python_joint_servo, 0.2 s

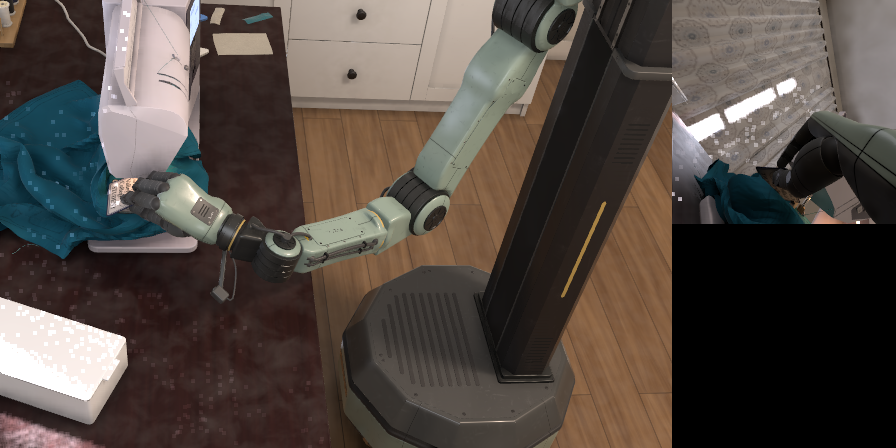R joints -34 23 82 -97 -57 62, 762 190 124, 74 -57 -37, 48 6 87, 0, tips 19 44 149, 22 68 150, 8 53 85, -13 48 75. Torso joints 451. Camera 656 1301 1166, -16 -71 -69, -99 11 12
arm.servo_j([-0.589, 0.405, 1.425, -1.687, -1.000, 1.079])
arm.gripper.move(0.000)
arm.move_thumb(0.019, 0.044, 0.149)
arm.move_index(0.022, 0.068, 0.150)
arm.move_middle(0.008, 0.053, 0.085)
arm.move_ring(-0.013, 0.048, 0.075)
torso.move(0.451)

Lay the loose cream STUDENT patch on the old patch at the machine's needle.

arm.gripper.move(0.005)
arm.move_thumb(0.020, 0.040, 0.149)
arm.move_index(0.021, 0.074, 0.150)
arm.move_middle(0.008, 0.053, 0.089)
arm.move_ring(-0.013, 0.048, 0.079)
